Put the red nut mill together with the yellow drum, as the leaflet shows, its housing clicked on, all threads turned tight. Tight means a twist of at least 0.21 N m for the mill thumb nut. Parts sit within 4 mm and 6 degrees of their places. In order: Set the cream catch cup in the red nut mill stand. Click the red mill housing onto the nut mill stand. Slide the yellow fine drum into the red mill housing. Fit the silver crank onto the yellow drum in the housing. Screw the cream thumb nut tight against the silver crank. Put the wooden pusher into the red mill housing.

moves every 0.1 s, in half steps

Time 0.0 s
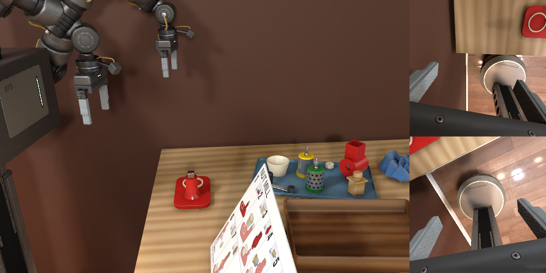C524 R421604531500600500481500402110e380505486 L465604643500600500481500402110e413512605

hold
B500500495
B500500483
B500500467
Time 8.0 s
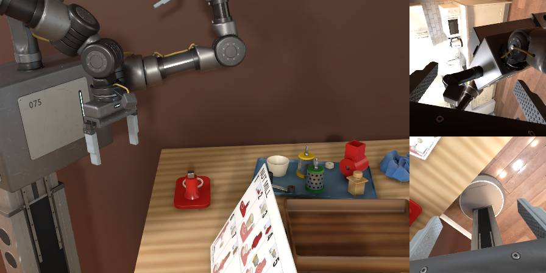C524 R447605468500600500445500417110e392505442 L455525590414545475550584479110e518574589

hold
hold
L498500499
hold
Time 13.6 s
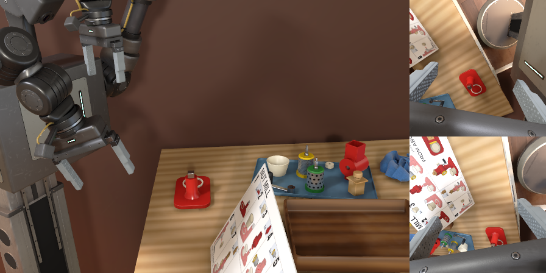C524 R448606440533593516406532509110e371524399 L438571506500600500425500566110e467504567

B500500526
R501500503 L501500503 B500500532
B500500537
B500500542
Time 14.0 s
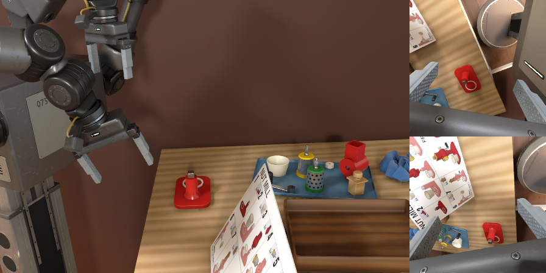C524 R457606449531593519405532499110e384524399 L441571513500600499419500558110e463504575

R502498501 B500500547
B500500553
R501500503 B500500558
B500500561
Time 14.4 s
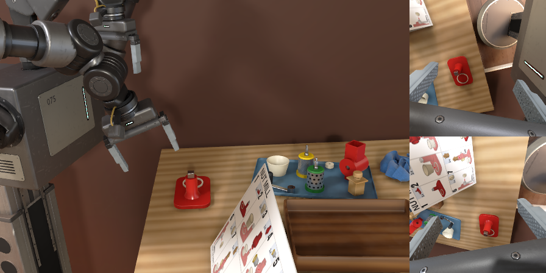C524 R470606464528593524407532483110e404524403 L443571524500600499410500544110e455504589

B500500565
B500500568
L499500502 B500500571
B500500575
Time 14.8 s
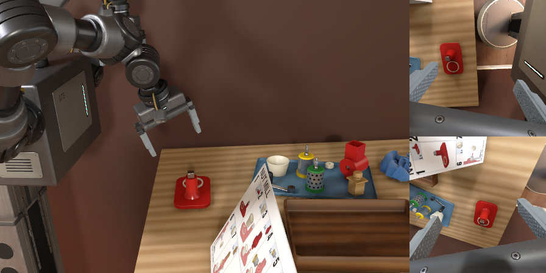C524 R482606485522593529412532464110e430524412 L443571539500600499403500524110e442504604

B500500578
R501498503 B500500581
B500500581
B500500584
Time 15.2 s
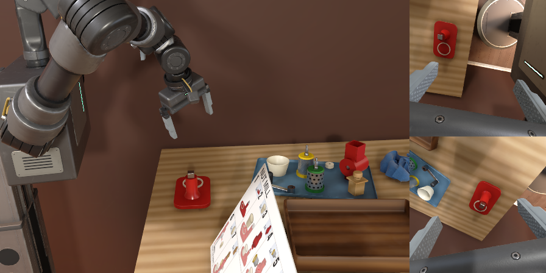C524 R490606514514593534424532444110e458524429 L439571556500600499400500499110e422504619

B500500583
R498500499 B500500585
B500500585
B500500584
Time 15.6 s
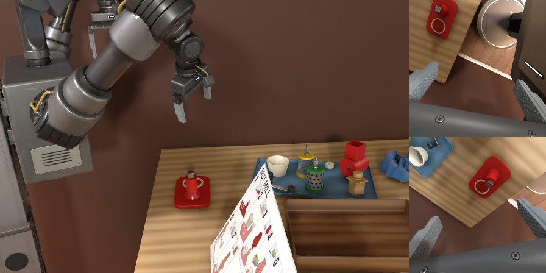C524 R491606544505593536441532426110e481524454 L430571571500600499403500474110e398504628

B500500585
B500500584
B500500582
B500500578
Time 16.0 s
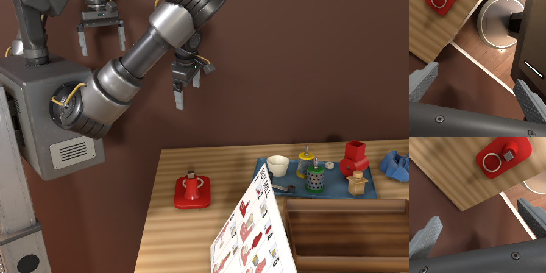C524 R484606573496593536461532413110e497524483 L419571584500600499413500450110e372504631

B500500577
B500500575
B500500570
B500500568
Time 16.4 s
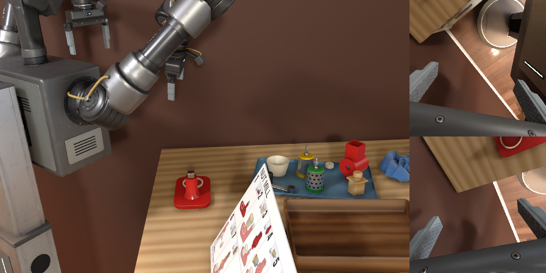C524 R473606593489593535479532408110e505524513 L407571592500600499425500434110e350504628

B500500564
B500500560
B500500556
R501500498 B500500550
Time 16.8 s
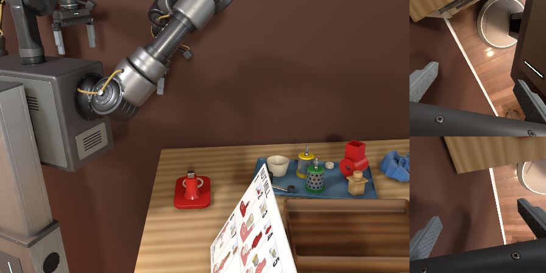C524 R458606612482593532499532405110e506524537 L394571597501600499440500420110e332504621

B500500545
B500500540
B500500535
B500500529
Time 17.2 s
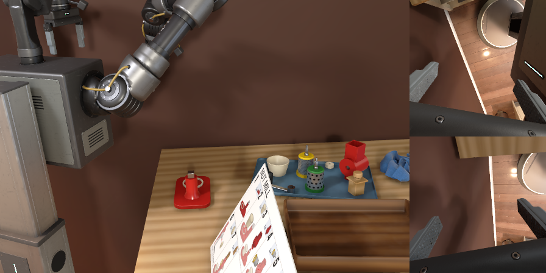C524 R448606622478593529510532406110e504524554 L386571599501600500450500414110e321504615

B500500524
R501500498 B500500518
L503500499 B500500512
B500500507
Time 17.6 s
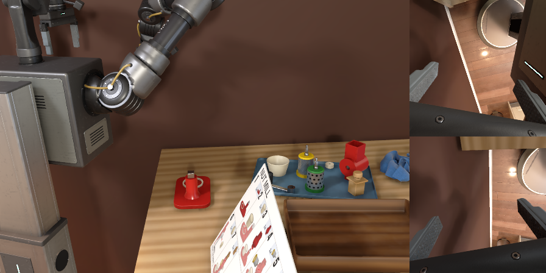C524 R444606625477593528515532406110e503524561 L383571600501600500454500411110e317504612

hold
hold
hold
R514508497501510503494
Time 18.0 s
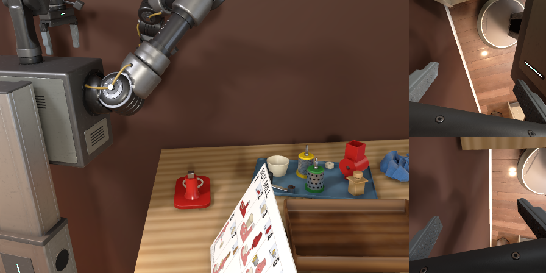C524 R444606625477593529514532406110e503524562 L383571600501600500454500411110e316504612

R533520494499524504500
R566536489500544507500
R592550486502560511500e567560466
R607560482503570514500e576574457
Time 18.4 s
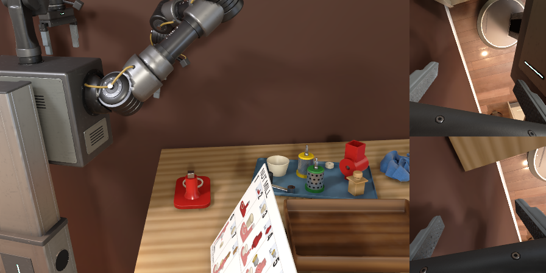C524 R459615623482591537477532408104e512532556 L382571600501600500454500411110e316504612

R614562479503574514500e572582452
R614562479501576513500e562582453
R612564478501578513500e555586455
R612564478501578513500e546582454
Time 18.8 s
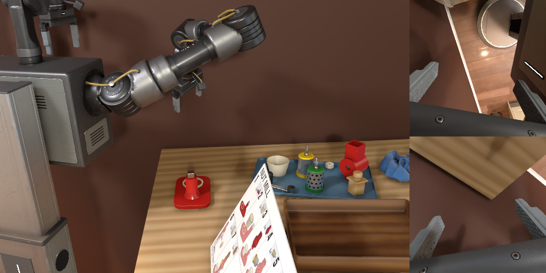C524 R481627618494590544432529432104e527550546 L383571600501600500454500411110e316504612

R611562479502576511500e539582457
R615564477502576511500
R616564476501576513500
R617564474501578513500
